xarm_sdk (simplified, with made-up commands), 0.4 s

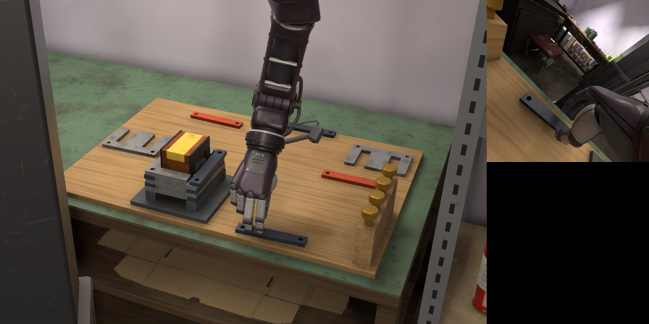R 147 -395 41, 0 2 -100, -88 48 1, 27, tips 13 20 104, 20 59 105, 5 60 105, -8 34 55, -18 33 50. Base. Camera -756 -202 700, 85 -15 -51, -17 -98 1
arm.set_servo_cartesian([146.7, -395.0, 40.8, 179.5, 1.1, -118.5])
arm.set_gripper_position(289)
arm.move_thumb(12.6, 19.7, 104.1)
arm.move_index(20.3, 59.4, 105.2)
arm.move_middle(5.0, 59.8, 104.8)
arm.move_ring(-8.0, 33.8, 55.1)
arm.move_little(-18.0, 33.0, 49.9)
base.move(0.0, 0.0, 0.0)

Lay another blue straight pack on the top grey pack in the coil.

arm.set_servo_cartesian([147.6, -395.3, 24.5, 179.5, 1.4, -118.5])
arm.set_gripper_position(290)
arm.move_thumb(12.7, 19.4, 104.1)
arm.move_index(20.3, 59.5, 105.2)
arm.move_middle(4.9, 60.0, 104.8)
arm.move_ring(-8.1, 33.8, 55.1)
arm.move_little(-17.8, 32.9, 50.2)
base.move(-0.1, 0.0, 0.0)
